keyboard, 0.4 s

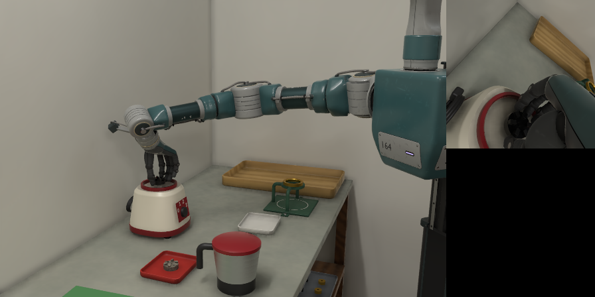R -197 422 1368, 0 100 1, 42 -1 91, 37, tips 16 21 124, 21 73 126, 3 72 126, -13 66 122, -28 68 109. Base. Camera 579, 0 23 97, 100 0 0

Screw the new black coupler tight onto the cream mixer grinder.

> d1 s1 q43 l1 z12 thumb -1 -4 0 index 0 3 0 middle 0 4 -1 ring 0 9 0 little 0 10 0
